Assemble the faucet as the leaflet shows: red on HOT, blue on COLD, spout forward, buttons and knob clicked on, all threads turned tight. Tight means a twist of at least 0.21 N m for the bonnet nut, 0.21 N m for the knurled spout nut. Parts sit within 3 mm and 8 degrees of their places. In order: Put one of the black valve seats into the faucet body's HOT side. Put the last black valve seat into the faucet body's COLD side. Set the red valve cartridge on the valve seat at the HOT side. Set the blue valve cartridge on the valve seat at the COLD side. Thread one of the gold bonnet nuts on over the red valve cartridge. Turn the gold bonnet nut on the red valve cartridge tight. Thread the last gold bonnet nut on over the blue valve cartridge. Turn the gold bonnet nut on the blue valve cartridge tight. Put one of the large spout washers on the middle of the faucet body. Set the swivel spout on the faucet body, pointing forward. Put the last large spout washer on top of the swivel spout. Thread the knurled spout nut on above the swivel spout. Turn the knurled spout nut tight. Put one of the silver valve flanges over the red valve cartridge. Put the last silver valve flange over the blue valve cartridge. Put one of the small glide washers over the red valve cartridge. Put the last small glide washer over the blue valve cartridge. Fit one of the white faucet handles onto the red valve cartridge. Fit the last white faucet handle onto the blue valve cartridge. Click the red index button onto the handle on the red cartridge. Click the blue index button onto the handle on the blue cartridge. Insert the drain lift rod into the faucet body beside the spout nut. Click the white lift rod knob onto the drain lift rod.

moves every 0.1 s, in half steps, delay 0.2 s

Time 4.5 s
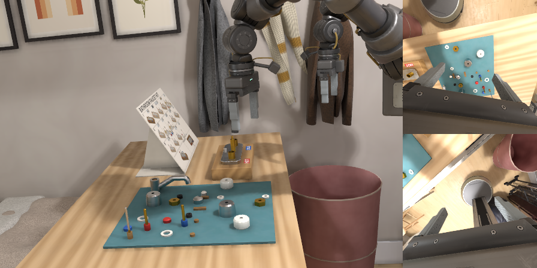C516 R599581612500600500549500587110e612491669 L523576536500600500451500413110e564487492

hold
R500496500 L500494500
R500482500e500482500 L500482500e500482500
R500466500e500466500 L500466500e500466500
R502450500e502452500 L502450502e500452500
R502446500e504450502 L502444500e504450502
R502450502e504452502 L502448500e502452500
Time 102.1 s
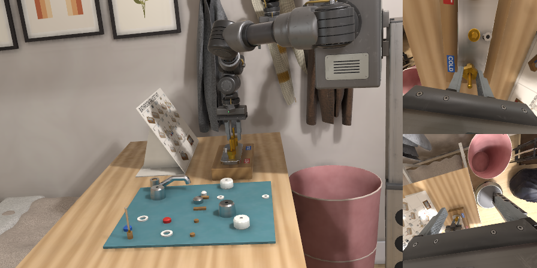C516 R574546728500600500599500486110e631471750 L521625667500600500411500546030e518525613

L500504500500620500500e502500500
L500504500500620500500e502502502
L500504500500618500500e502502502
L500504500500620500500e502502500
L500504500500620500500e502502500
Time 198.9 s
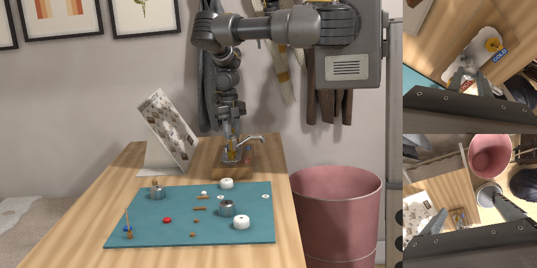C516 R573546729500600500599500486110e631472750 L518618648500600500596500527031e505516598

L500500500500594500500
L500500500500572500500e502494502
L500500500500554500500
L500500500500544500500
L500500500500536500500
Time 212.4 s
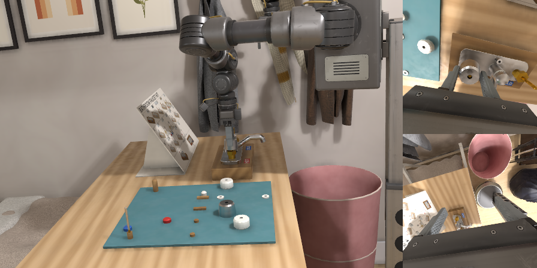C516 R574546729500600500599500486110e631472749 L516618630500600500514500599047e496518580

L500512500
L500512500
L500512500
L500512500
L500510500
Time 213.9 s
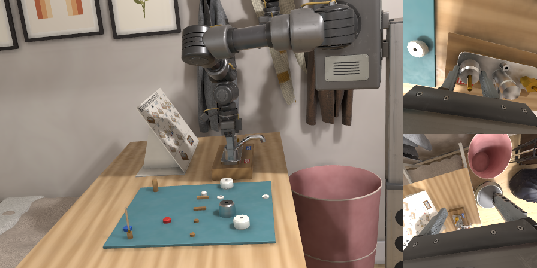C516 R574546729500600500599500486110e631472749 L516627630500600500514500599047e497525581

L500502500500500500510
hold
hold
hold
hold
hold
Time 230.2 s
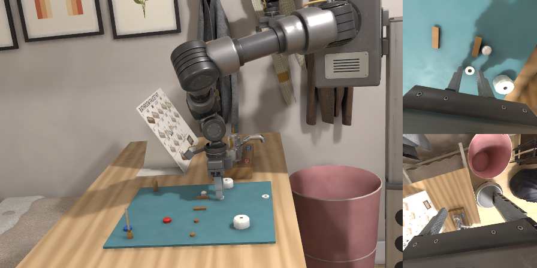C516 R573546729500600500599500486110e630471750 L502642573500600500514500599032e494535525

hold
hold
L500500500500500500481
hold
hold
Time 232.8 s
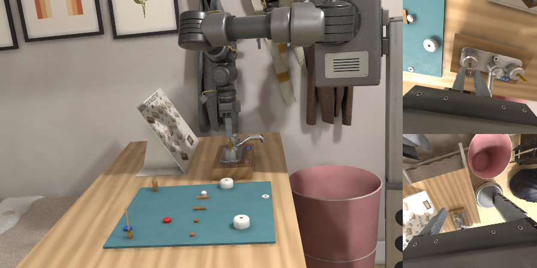C516 R573546729500600500599500486110e630471750 L516610630500600500514500599021e496515579

hold
hold
hold
hold
hold
L500504498
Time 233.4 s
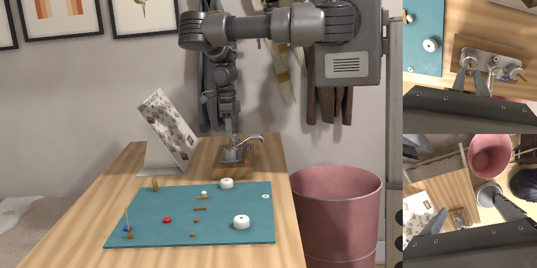C516 R574546729500600500599500486110e630471750 L516611630500600500514500599021e496515579

L500508500
L500512500
L500512500
L500512498
L500512500
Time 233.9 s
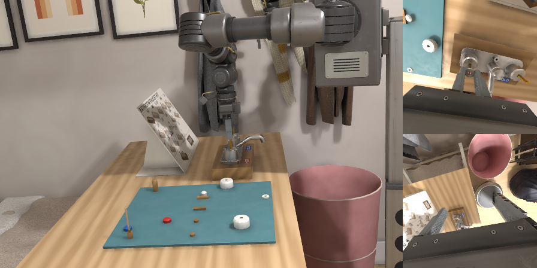C516 R574546729500600500599500486110e630471750 L516612630500600500514500599021e496516579

L500512500
L502514500
L500512500
L500512500
L500512500
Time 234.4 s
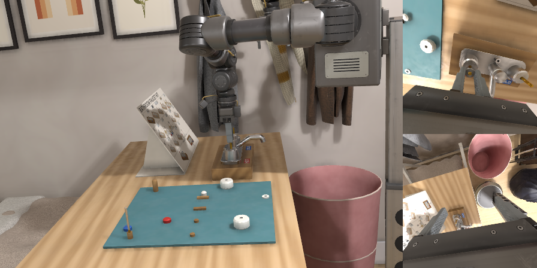C516 R574546729500600500599500486110e630471750 L516615630500600500514500599021e496518579

L502512498
L500512498
L500512500
L500512500
L500512500
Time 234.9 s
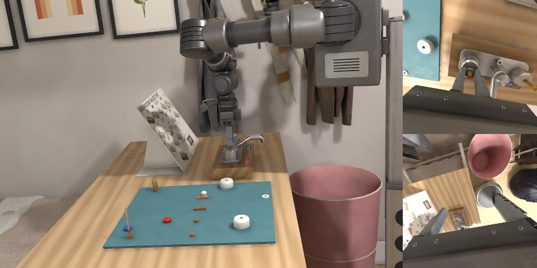C516 R574546729500600500599500486110e630471750 L516618629500600500514500599021e496521580

L500512498
L500512498
L500510500
hold
hold
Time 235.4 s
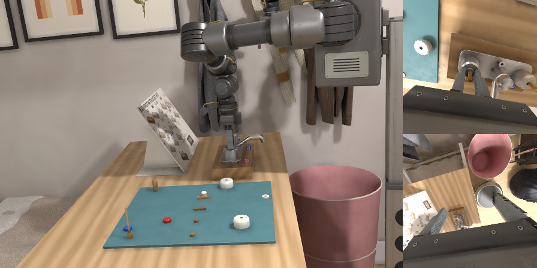C516 R574546729500600500599500486110e630471750 L516621630500600500514500599021e496523580

L502502500500500500510
hold
hold
hold
hold
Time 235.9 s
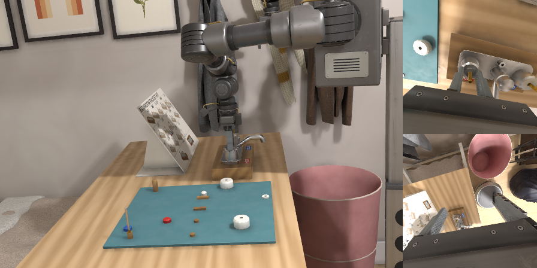C516 R574546729500600500599500486110e630471750 L516622630500600500514500599031e496524580

hold
L500474498
L502448494
L513434479
L532446456
L552478427e486480459
L565514403
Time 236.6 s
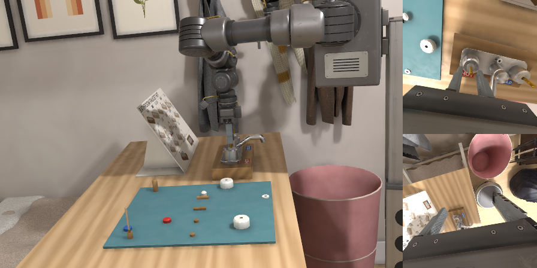C516 R573546729500600500599499486110e630471750 L517614628500600500514500599031e496518578

L566540385
L560550379
L547554374
L535556370
L521556371
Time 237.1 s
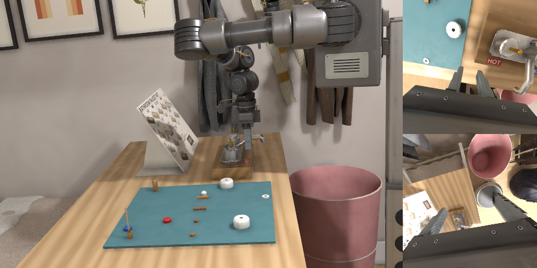C516 R574546729500600500599500486110e631471750 L531617604499600500514500599031e492522566

L513554374e504558376
L506552392e512550378
L502548416e516540393
L501542446
L500534470
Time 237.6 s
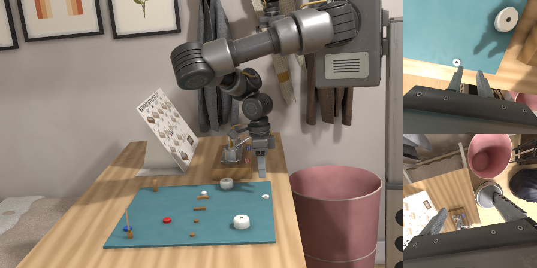C516 R574546728500600500599500486110e631471750 L536630574500600500514500599031e492537539

L501520490
hold
hold
hold
hold
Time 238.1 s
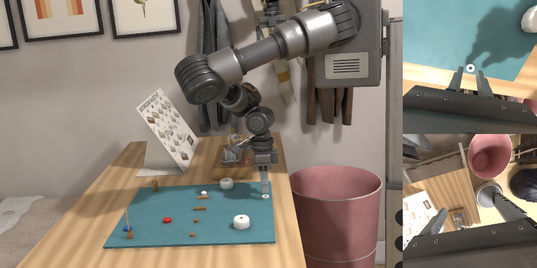C516 R574546729500600500599500486110e631471750 L536637566500600500514500599031e495542527

hold
hold
L500510500
L500520502
L500526500
L500522500
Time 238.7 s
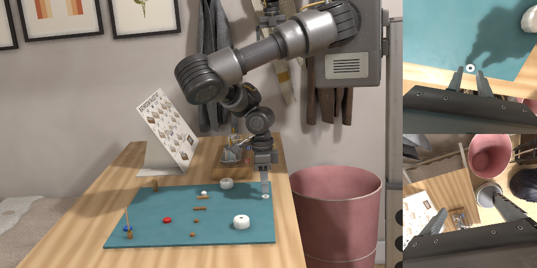C516 R574546729500600500599500486110e631471750 L536638566500600500514500599031e496543527

L500518500
L500512500
hold
hold
L500500500
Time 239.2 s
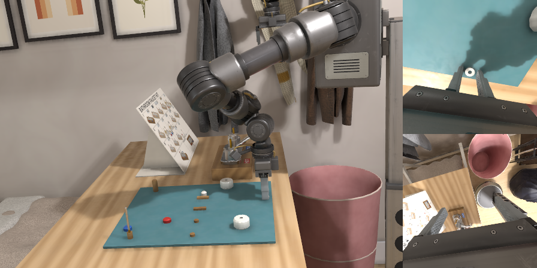C516 R573546729500600500599500486110e631471750 L536643566500600500514500599031e497547526

L500500500500500500482
hold
hold
hold
hold
hold
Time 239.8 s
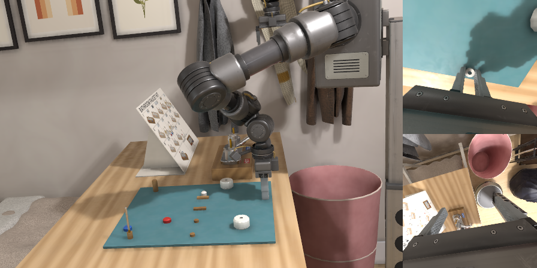C516 R574546729500600500599500486110e631471750 L536643566500600500514500599021e497547526

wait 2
L500476504
L497452516
L491438552
L487438587
L482440617e477436635
L479444629e489434634
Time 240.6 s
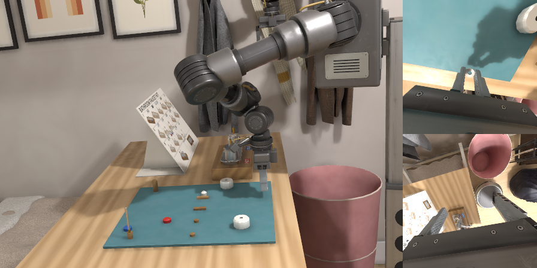C516 R574546728500600500599500486110e630471750 L535634572500600500514500599021e493539538

L479446637
L481448637
L481450635
L481450635
L479450635
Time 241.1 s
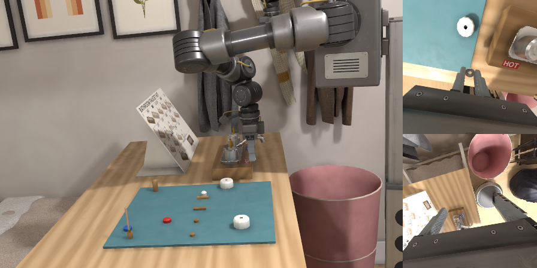C516 R574546729500600500599499486110e630471750 L531622602500600499514501599021e492527564

L479450639e533454594
L479452637e541450594
L479452635e551440597
L479458633e557454595
L481470625e561476591
